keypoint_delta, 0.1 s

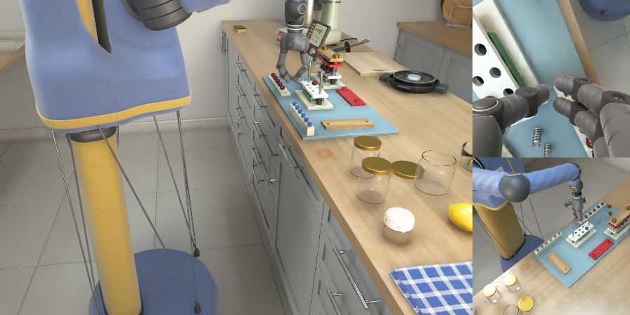R 223 499 1563, 1 100 1, -94 1 35, 4, tips 0 -13 176, 15 13 178, -15 14 178. Base. Camera 1518, 0 48 87, 100 0 0

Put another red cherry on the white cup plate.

R499501505500501497500501497t500499500i500500500m500499500 B500500500
